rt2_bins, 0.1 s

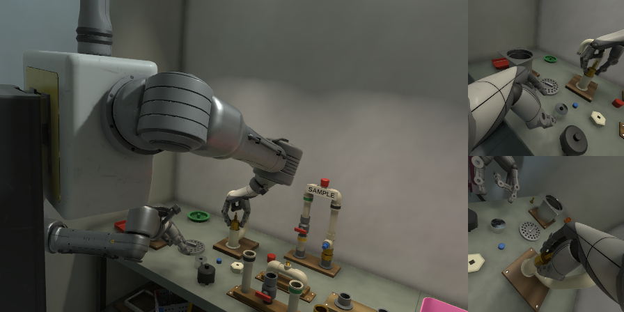R 613 155 109, 1 0 -100, -54 84 -1, 26, tips 15 28 134, 26 71 135, 7 70 136, -11 47 60. L 387 138 90, 63 -23 -74, -34 -94 0, 33, tips 13 -17 134, 16 -84 135, 6 -47 80, -11 -44 71. Base. Camera -203 -706 633, 65 72 -23, 75 -65 9

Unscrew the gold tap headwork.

0 128 128 128 128 124 127 188 128 128 128 128 129 128 128 129 128 128 128 128 128 128 128 128 128 128 175 128 128 128 128 128 128 128 128 128 128 128 128 128 128 128
